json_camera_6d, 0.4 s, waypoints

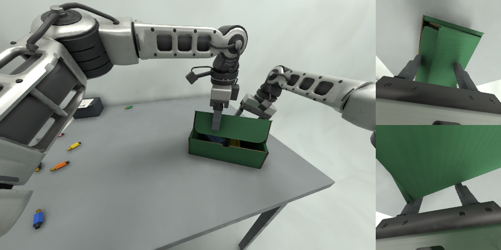R 227 2 523, -33 73 60, -91 -42 1, 70. L 94 -21 409, 1 79 62, 26 -60 76, 74. Base. Head 18 34. Camera 348, 0 -83 -55
{"right": {"position": [0.227, 0.002, 0.523], "rotation": [-0.255, 0.538, -0.804, -0.908, -0.418, 0.008], "gripper": 0.070}, "left": {"position": [0.094, -0.021, 0.409], "rotation": [-0.966, -0.148, 0.212, 0.258, -0.598, 0.759], "gripper": 0.074}, "base": [0.000, 0.000, 0.000], "head": [0.313, 0.588]}

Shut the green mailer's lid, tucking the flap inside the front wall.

{"right": {"position": [0.226, 0.004, 0.523], "rotation": [-0.249, 0.535, -0.807, -0.911, -0.413, 0.007], "gripper": 0.070}, "left": {"position": [0.093, 0.002, 0.417], "rotation": [-0.967, -0.145, 0.211, 0.247, -0.745, 0.619], "gripper": 0.067}, "base": [0.000, 0.000, 0.000], "head": [0.313, 0.588]}
